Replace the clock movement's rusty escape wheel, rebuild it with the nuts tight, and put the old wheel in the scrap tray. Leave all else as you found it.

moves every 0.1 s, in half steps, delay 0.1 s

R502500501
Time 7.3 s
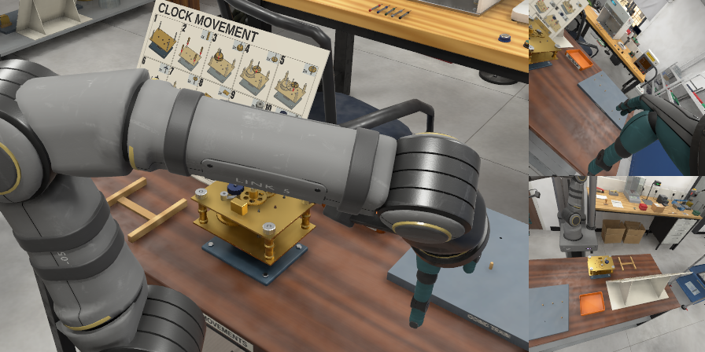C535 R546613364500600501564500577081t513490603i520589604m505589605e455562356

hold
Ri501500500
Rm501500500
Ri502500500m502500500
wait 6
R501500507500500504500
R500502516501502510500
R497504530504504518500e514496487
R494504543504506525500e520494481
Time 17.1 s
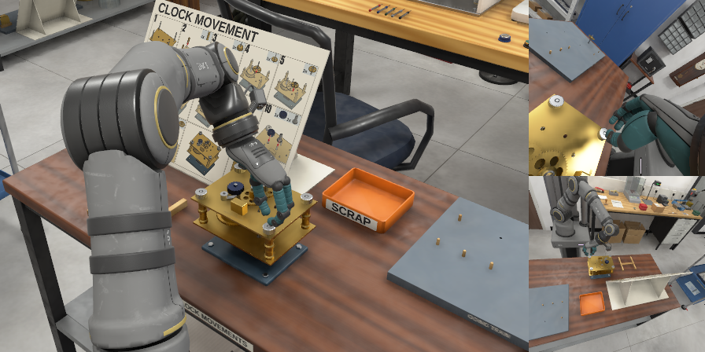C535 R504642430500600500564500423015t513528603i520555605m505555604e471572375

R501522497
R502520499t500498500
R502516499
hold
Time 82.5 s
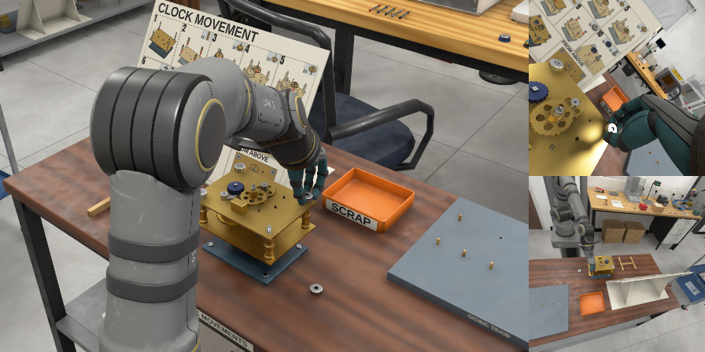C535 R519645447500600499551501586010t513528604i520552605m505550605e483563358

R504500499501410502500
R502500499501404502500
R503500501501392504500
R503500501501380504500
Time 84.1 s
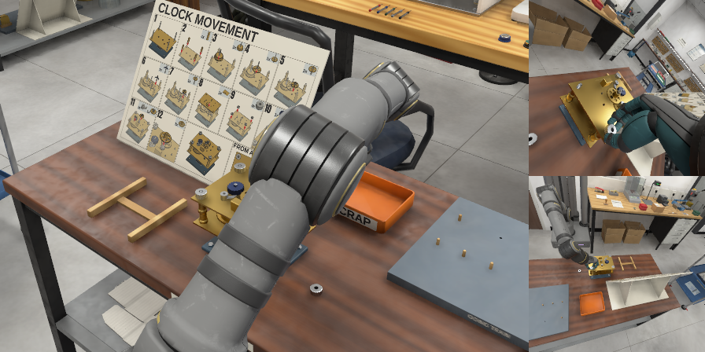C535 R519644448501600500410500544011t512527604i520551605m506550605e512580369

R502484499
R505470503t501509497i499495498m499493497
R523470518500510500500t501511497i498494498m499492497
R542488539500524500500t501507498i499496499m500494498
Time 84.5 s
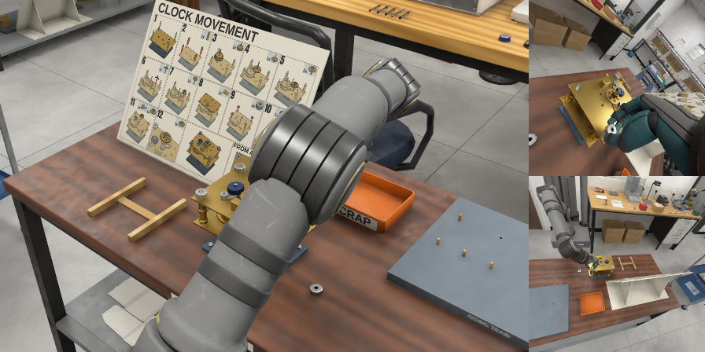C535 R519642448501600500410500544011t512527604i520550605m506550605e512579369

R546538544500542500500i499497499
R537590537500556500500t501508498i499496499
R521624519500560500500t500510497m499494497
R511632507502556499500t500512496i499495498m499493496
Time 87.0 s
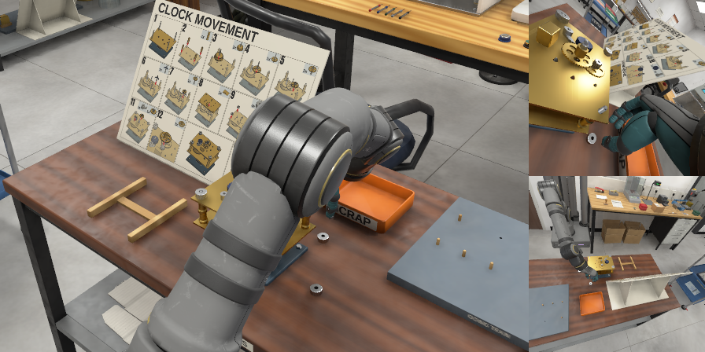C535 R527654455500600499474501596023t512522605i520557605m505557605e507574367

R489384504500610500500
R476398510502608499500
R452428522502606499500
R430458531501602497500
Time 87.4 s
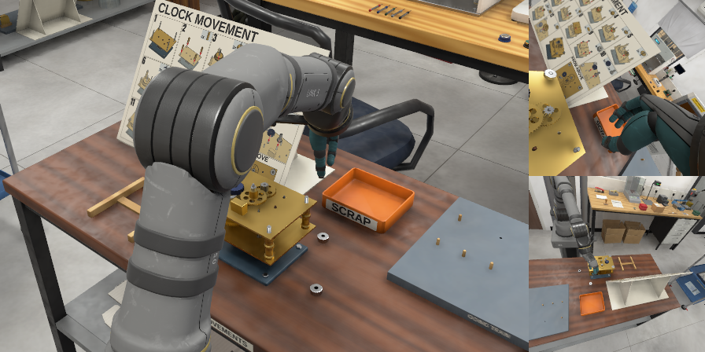C535 R525635455499600499536502593024t512522605i520558605m505558605e488565362

R412482541501604496500
R399492545501608496500
R392498549501612496500
R389502548499612496500
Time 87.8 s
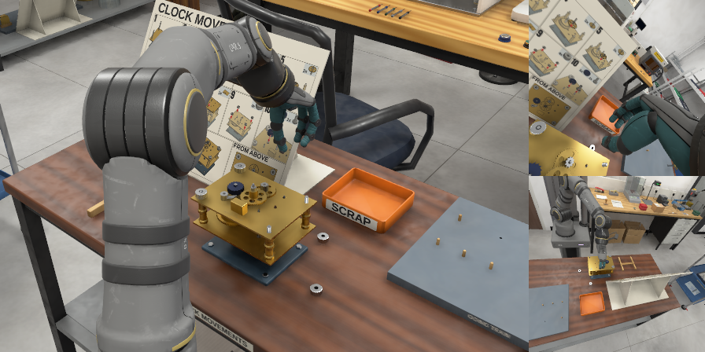C535 R511630461498600500583502556024t512522605i520558605m505558605e477567369

R405524539499608496500
R433552526499602498500
R462568512497580499500
R484568503498550501500
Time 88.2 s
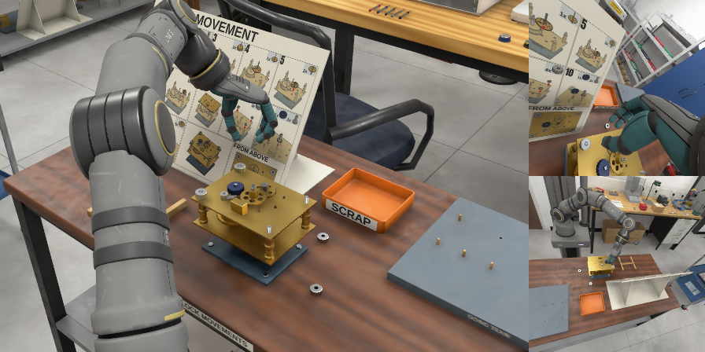C535 R495632469500600501600500496024t512522605i520558605m505558605e468584388

R496558499498524501500
R499552498t500501500i500499500m500499500
R501538497t500506500i500495500m500495500
R502522499
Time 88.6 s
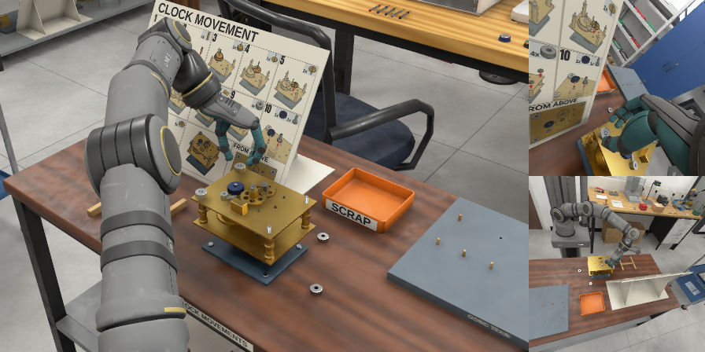C535 R493643469500600500596500473024t512522605i520558605m505558605e468595395

Rt500505500i500495500m500495500
Rt501500500i500494500m500495500
Rt500499500i500495500m500495500
Ri500494500m500499500
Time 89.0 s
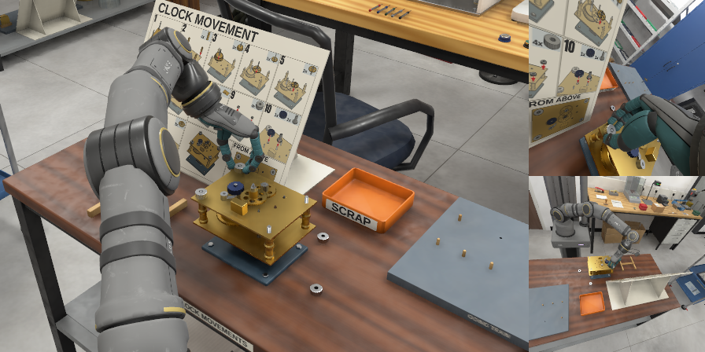C535 R493646469500600500596500473014t512525605i520552606m505552606e467595395

Rt501506499i499499499m500499499
Rt501512497i499497498m500497498
R501500497500490500500t501513496m500496498
R502498499500454500500t501511497
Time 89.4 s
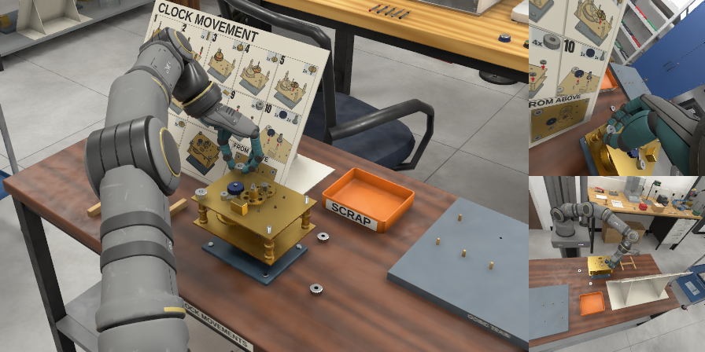C535 R493646469500600500596500473011t512526605i520550605m505551605e467595395

R504498499500414500500t501511497i499495499m500495498
R503498497500382500500
R503500497500370500500t501512497
R501500497500364500500t501514495i499495498m500495498
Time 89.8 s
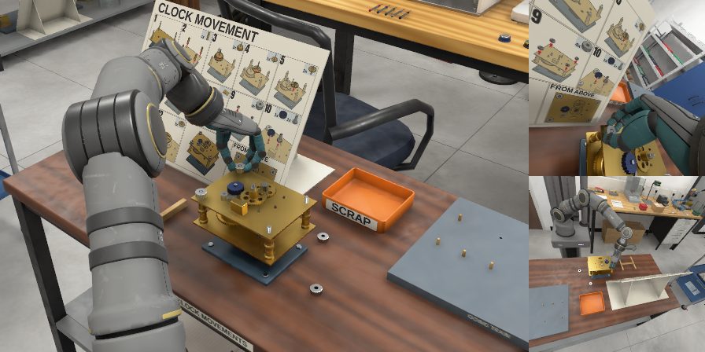C535 R493646469500600499598500522011t513526605i520549605m505550605e466583386

R501500497501364502500t501515495i499494498
R501500497501368502500m500495498
R503502497501372502500
R504502499500376500500m500493497
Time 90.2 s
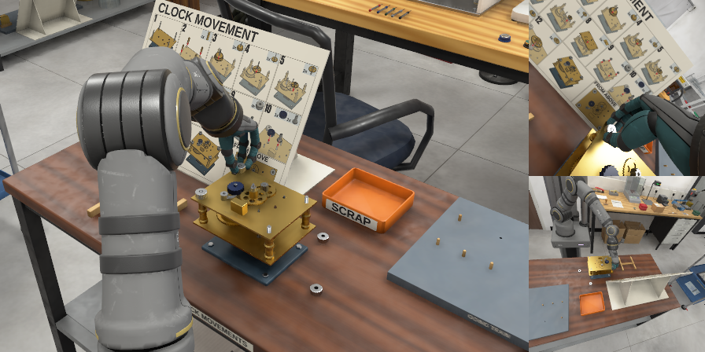C535 R493646469499600499553501585010t513528604i521550606m505551605e475570374

R504502499500376500500
R504502499500374500500
R502500499501370502500
R503500501501366504500
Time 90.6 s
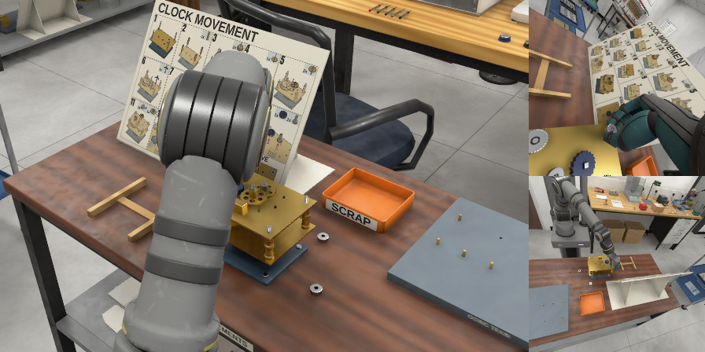C535 R493646469502600499483502599010t513528604i521550606m506551605e492570371

R503498501500364506500
R503498501500364506500
R503498501499366504500
R504500499499392504500
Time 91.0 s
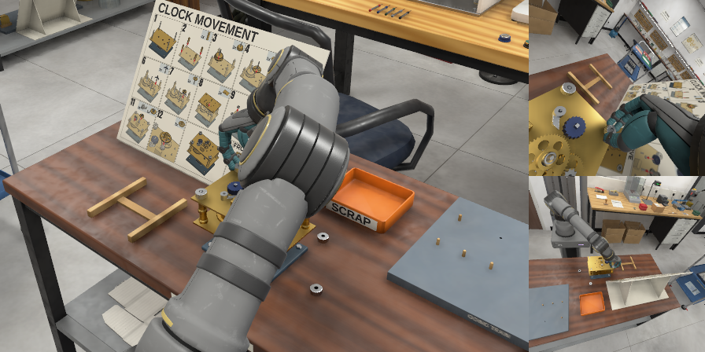C535 R493646469502600500418501557010t513527604i521549605m506550605e509584378

R504502499499434503500
Rt499507498i499497499m500497499
Rt499500500i500499500m500501500
R504500499500520500500t500499500i500501500
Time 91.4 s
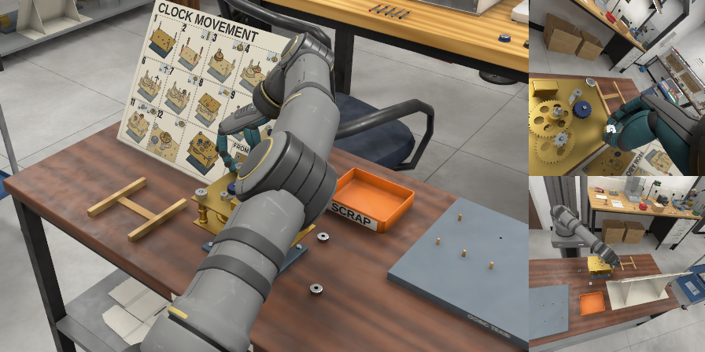C535 R493646469501600500403500522011t514527604i521550606m506550605e508598389

R502500499500562500500t500498500i500501500m500502500
R503500497500602500500t500498500i500502500m500502500
R503500495501624502500t500497500i500502500m500503500
R503500495501634502500t500496500i499506499m500504500
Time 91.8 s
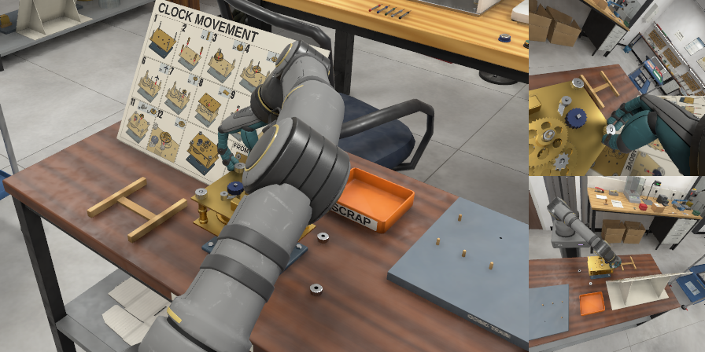C535 R493646469501600499423501564017t514523605i521552606m506553605e510585378

R503500495500636500500t499498500i499505499
R503500497502634499500t499500500i499503500
R501498497502630499500m500502500
R502498499504626501500m499502501
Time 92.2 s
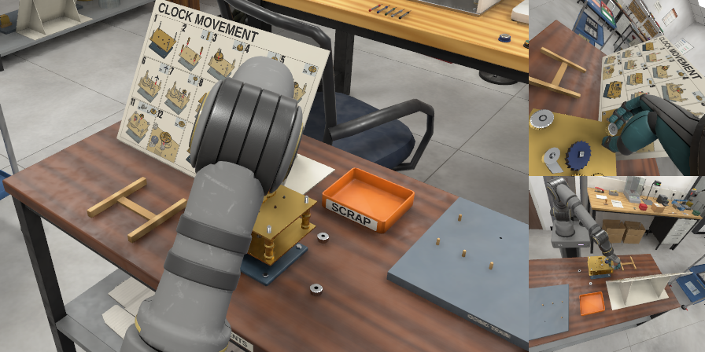C535 R493646469501600498481502598022t511522604i520557605m506556605e499573372

R500498500504626501500t502500500
R501496502504626499500
R501496504503630497500t503499500m500499500
R503496503503634495500
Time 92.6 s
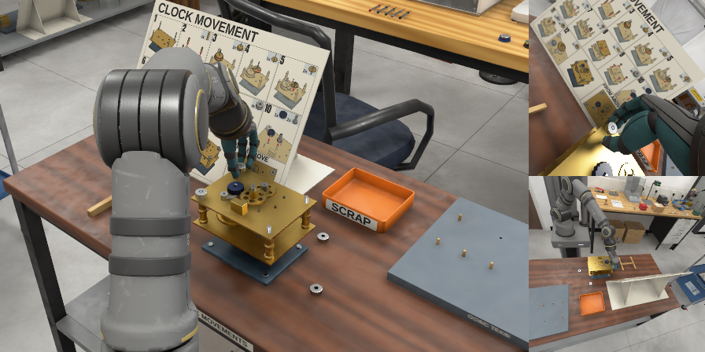C535 R493646468498600498551502586022t512522604i520557606m505557606e479569372

R501494504501636496500
R501494502501636496500t500500501
R498496501499634496500t499500500
R497498499499626496500t499502500i500497500m500498500
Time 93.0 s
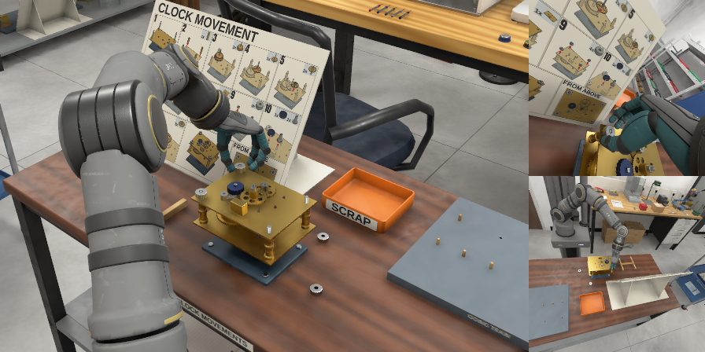C535 R493646469498600500597502524023t514521605i520557606m505556606e467578382

R497500497499594496500t499506500i500494500m500494500
R497502497t500501500i500494500
Ri500493500m500494500
Ri500493500m500494500
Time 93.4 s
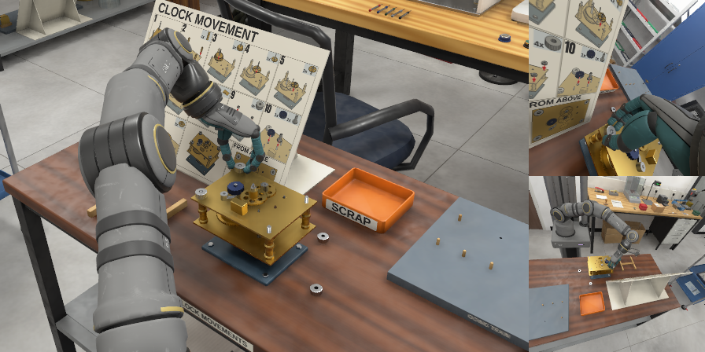C535 R493646469500600500597500474015t513523605i520550606m505551606e467595395

Ri500493500m500496500
Rt500505499i499497499m500498499
Rt501511497i498496497m500496497
Rt501515496i498494496m500494496
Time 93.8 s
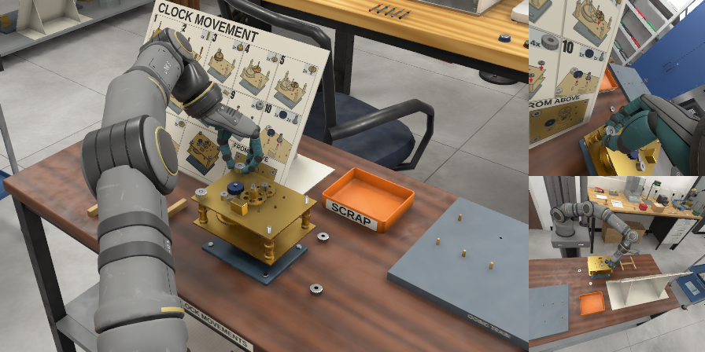C535 R493646469501600500596500473012t513523605i520548606m505549606e467595395

R500498500501484502500t501512497
R502498499501446502500
R502498499501406502500
R501498497500380500500
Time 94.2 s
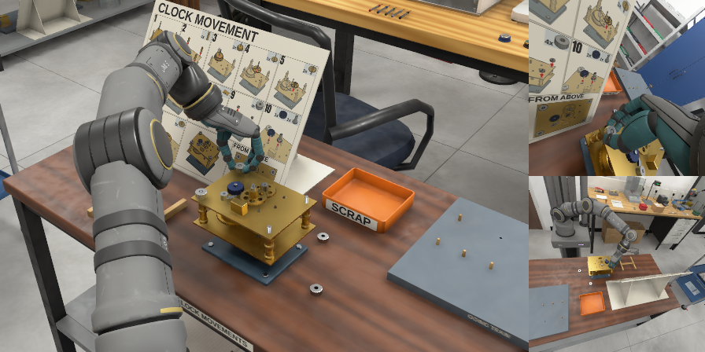C535 R493646469500600500599500490011t513525604i520548605m505549605e466591393

R499498498500368500500t501513496
R499498496500366500500
R499500496500364500500
R501500496500368500500
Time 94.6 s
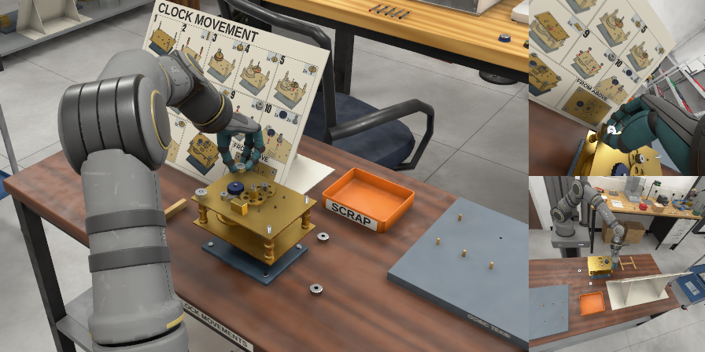C535 R493646469500600499573501569010t513526604i520548605m506549605e471572376

R501502496500372500500
R503502497500376500500t500511497i498492498m499492497
R503502497500378500500
R504502499501374502500
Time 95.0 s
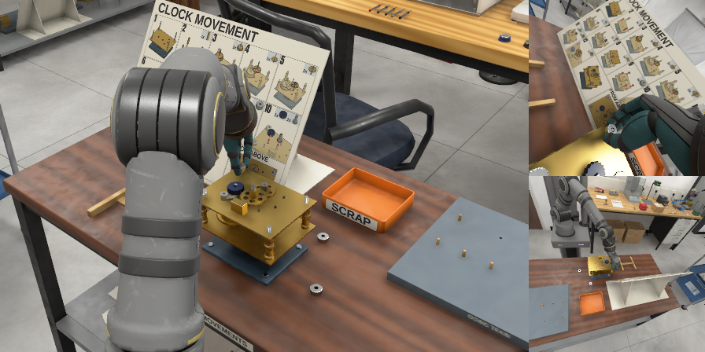C535 R493646469501600499516501599010t513527604i521549606m505551605e482569371

R504500499499370503500
R504498499499366504500
R504498501499364504500
R506498500500364506500
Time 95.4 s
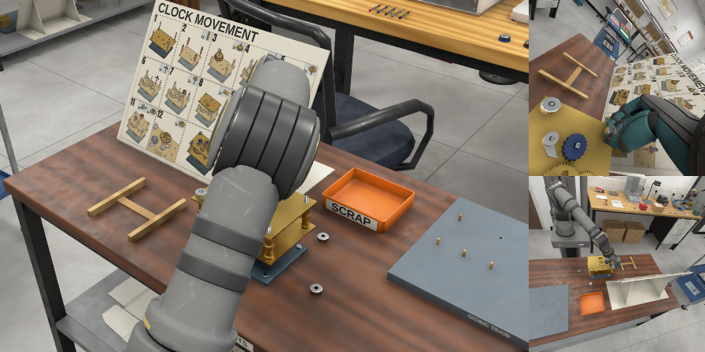C535 R492646469502600499444502583010t512526604i520548606m505550605e503576373

R506498500499368504500
R506500498499400504500
R506502498499442503500t500511496i499493497m500495497
Rt499505499i499497499m500498499
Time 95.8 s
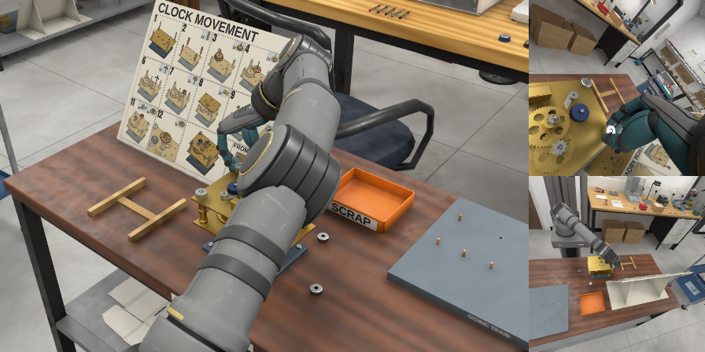C535 R492646469501600501404501527010t514525604i520548606m505548605e509594386

R503500497498496501500t499500500i499500500m500501500
R503500497498532501500t499499500i499501500m500501500
R501500497500576500500t500498500i500501500m500502500
R503500497500612500500t500498500i500502500m500503500
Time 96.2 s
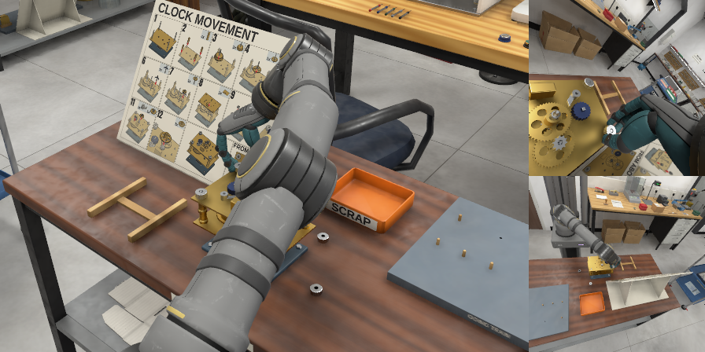C535 R492646469501600500405501531013t513524605i520550606m505550605e508597388

R503500495501630502500t500496500i500503500m500504500
R503500495501636502500t500496500i499507499m500506500
R503500497502636499500t500498500i500506499
R503498497502634499500t500501500i500504499m501503500
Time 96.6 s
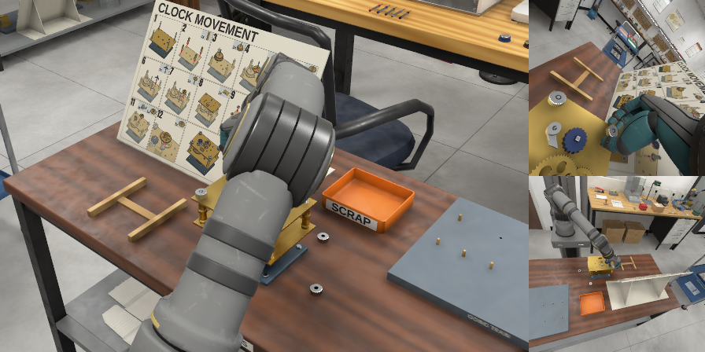C535 R492646469501600498450502587022t513520605i520555606m505555605e506579375

R504498499502630499500t500502500i500501500
R502498499504626501500t500502500
R500496500504626499500t501502500m500501501
R501496502504626499500m500501501
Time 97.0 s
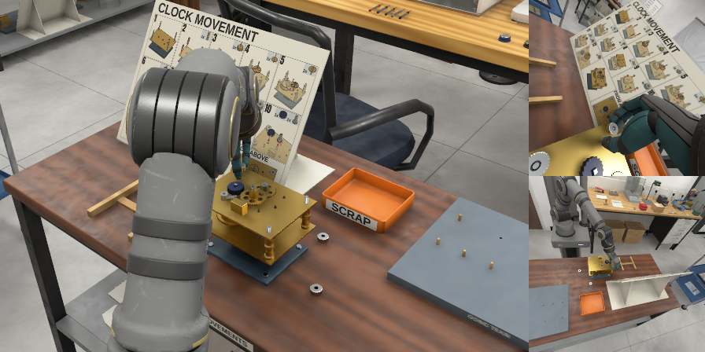C535 R492646469499600498523502597023t511522604i520558605m506557605e486569371

R503494503503632497500
R503494503503636495500i500499500m500499500
R503494501503638495500
R500496500501636496500t500499500
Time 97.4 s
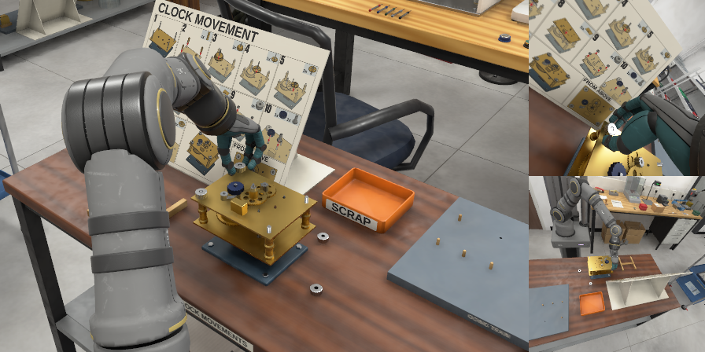C535 R493646469498600499584502555021t513523604i520557605m506557606e470573376

R500498500499634496500
R497500499499620498500t500503500i500496500m500495500
R497500499499580498500t500505500i500495500m500494500
R497500497i500495500m500494500
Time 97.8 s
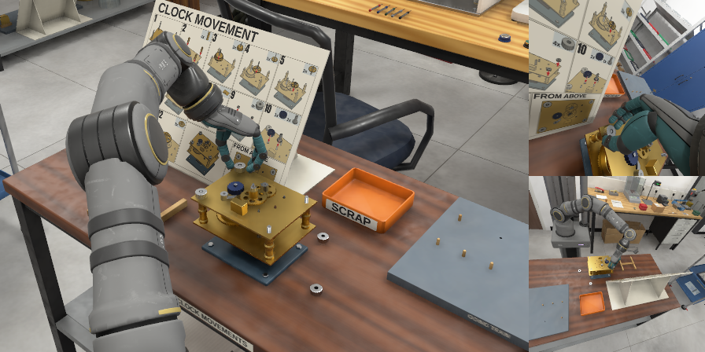C535 R493646469499600501599501483018t513523604i520555605m506554606e465589391

Rt500505500i500494500m500494500
Rt500499500i500494500m500499499
Rt500503499i499498499m500497498
Rt500509497i499497498m500495497
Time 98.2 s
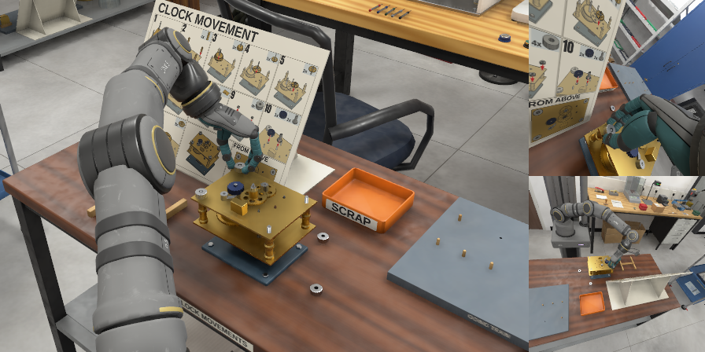C535 R493646469500600500596500473013t513525605i521550606m506551606e466595394

Rt501515495i498495497m499493497
Rt501510497i499495498m499495498
R502498499500470500500
R502498499500430500500t500508498
R501498497500392500500
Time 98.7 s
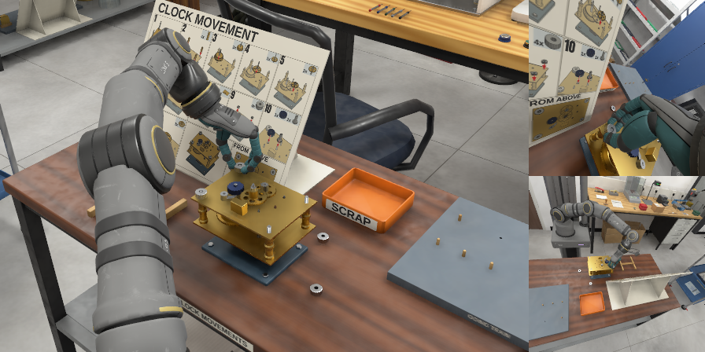C535 R493646469500600500597500477011t513527604i520551605m505550605e466594394

R501500497498374501500
R501500497498366501500t501511497m500495498
R501500497500364500500t501512496i499494498
R499500496501366502500t501513496m500494498
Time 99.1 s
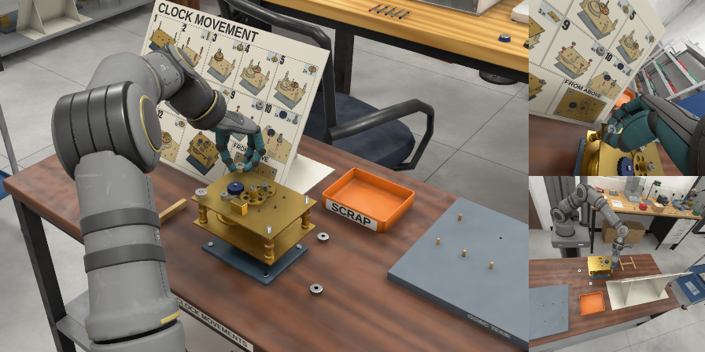C535 R493646469500600499591501542011t513527604i520550605m505550605e467577380

R499502496501370502500
R499502498500376500500t500512496
R502502499500380500500i498492498m500492497
R502502499500380500500
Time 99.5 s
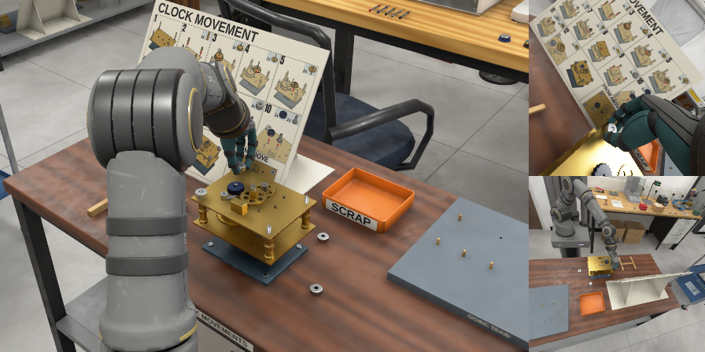C535 R493646469500600499535501594010t513529604i521551605m504551606e479569371

R500502500501374502500
R500500500501370504500
R500500500500366506500
R502498499500364506500
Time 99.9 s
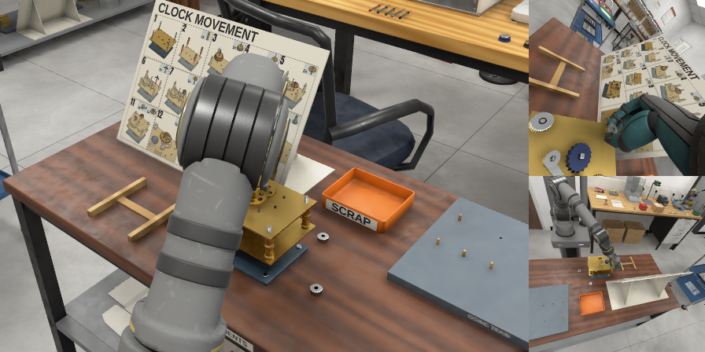C535 R493646469503600499465502594010t511528604i520550605m504551606e499573372

R502498499499362504500
R502500499499374504500
R502500499499412504500
R501502497t501510497i499496498m500497498
